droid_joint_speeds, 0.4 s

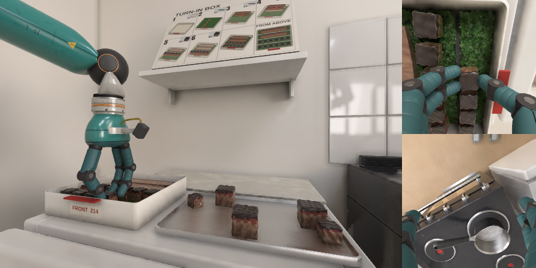R joints 133 76 -61 106 125 -115 -19, 389 -204 1169, 0 0 -100, 0 100 0, 126, tips 0 -75 146, 12 74 147, -12 74 147. L joints 86 130 -78 130 -75 67 -133, 299 459 897, 0 0 -100, -89 -45 0, 21, tips 0 20 145, 12 -19 146, -12 -18 146. Torso joints 407. Base. Head 46 0. Camera 162 65 1008, 70 72 0, 72 -70 0

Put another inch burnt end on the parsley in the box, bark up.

[0.00, 0.00, 0.00, 0.00, 0.00, 0.00, 0.00, 0.00, 0.000, 0.000, 0.000, 0.000, 0.000, 0.000, 0.000, 0.000, 0.000, 0.00, 0.00, 0.00, 0.00, 0.00, 0.00, 0.00, 0.78, 0.000, 0.008, 0.001, 0.000, -0.003, 0.001, 0.000, -0.007, 0.001, 0.000, 0.000, 0.000, 0.000, 0.00, 0.00]
